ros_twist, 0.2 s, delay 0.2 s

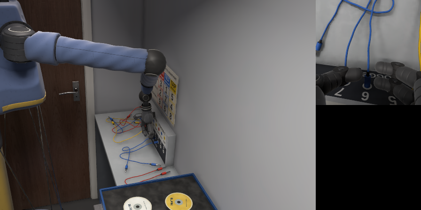R 732 -208 88, 5 -15 -99, 18 97 -14, 20, tips 0 -22 158, 15 21 160, -15 21 160. Base. Camera -64 -1661 1144, 45 77 -45, 88 -48 6

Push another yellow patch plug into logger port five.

twist: {linear: {x: 0.035, y: 0.226, z: 0.109}, angular: {x: 0.17, y: -0.01, z: -0.17}}
gripper: {position: 0.021}
thumb: {thumb_x: 0.000, thumb_y: 0.000, thumb_z: 0.000}
index: {index_x: 0.000, index_y: 0.000, index_z: 0.000}
middle: {middle_x: 0.000, middle_y: 0.000, middle_z: 0.000}
cmd_vel: {linear: {x: 0.000, y: 0.000}, angular: {z: 0.00}}
